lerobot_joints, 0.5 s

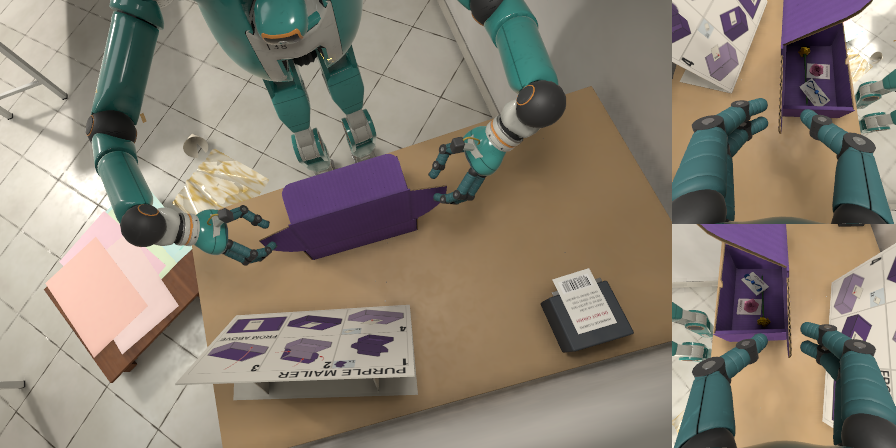R joints 59 48 -26 75 97 -85 27, 561 -184 212, 7 66 -75, 100 -4 6, 36, tips 0 -27 145, 12 26 147, -12 26 147. L joints 62 43 -22 65 92 -92 19, 577 182 215, 2 -67 -74, -100 4 -7, 36, tips 0 27 146, 12 -26 147, -12 -26 146. Torso joints 482. Base. Camera 894 31 1022, -35 -8 -93, 27 95 -18
{"right_j1.pos": 58.7, "right_j2.pos": 48.4, "right_j3.pos": -26.2, "right_j4.pos": 74.5, "right_j5.pos": 96.6, "right_j6.pos": -84.8, "right_j7.pos": 27.1, "right_grip.pos": 29, "right_thumb_x.pos": 0.0, "right_thumb_y.pos": -27.1, "right_thumb_z.pos": 145.4, "right_index_x.pos": 11.5, "right_index_y.pos": 26.1, "right_index_z.pos": 146.9, "right_middle_x.pos": -11.5, "right_middle_y.pos": 26.2, "right_middle_z.pos": 146.7, "left_j1.pos": 62.1, "left_j2.pos": 42.5, "left_j3.pos": -21.6, "left_j4.pos": 64.8, "left_j5.pos": 92.3, "left_j6.pos": -91.8, "left_j7.pos": 19.4, "left_grip.pos": 29, "left_thumb_x.pos": 0.0, "left_thumb_y.pos": 27.3, "left_thumb_z.pos": 145.6, "left_index_x.pos": 11.5, "left_index_y.pos": -25.9, "left_index_z.pos": 146.6, "left_middle_x.pos": -11.5, "left_middle_y.pos": -25.6, "left_middle_z.pos": 146.3, "t1.pos": 481.5, "forward.pos": 0.0, "left.pos": 0.0, "turn_left.pos": 0.0}

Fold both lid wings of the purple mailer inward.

{"right_j1.pos": 57.9, "right_j2.pos": 46.8, "right_j3.pos": -27.1, "right_j4.pos": 75.0, "right_j5.pos": 95.1, "right_j6.pos": -82.9, "right_j7.pos": 27.5, "right_grip.pos": 29, "right_thumb_x.pos": 0.0, "right_thumb_y.pos": -27.3, "right_thumb_z.pos": 145.4, "right_index_x.pos": 11.5, "right_index_y.pos": 26.0, "right_index_z.pos": 147.0, "right_middle_x.pos": -11.5, "right_middle_y.pos": 26.5, "right_middle_z.pos": 147.0, "left_j1.pos": 61.4, "left_j2.pos": 40.7, "left_j3.pos": -22.4, "left_j4.pos": 64.6, "left_j5.pos": 91.1, "left_j6.pos": -90.1, "left_j7.pos": 19.2, "left_grip.pos": 29, "left_thumb_x.pos": 0.0, "left_thumb_y.pos": 27.4, "left_thumb_z.pos": 145.6, "left_index_x.pos": 11.5, "left_index_y.pos": -26.0, "left_index_z.pos": 146.6, "left_middle_x.pos": -11.5, "left_middle_y.pos": -25.7, "left_middle_z.pos": 146.2, "t1.pos": 481.6, "forward.pos": 0.1, "left.pos": 0.2, "turn_left.pos": 0.0}
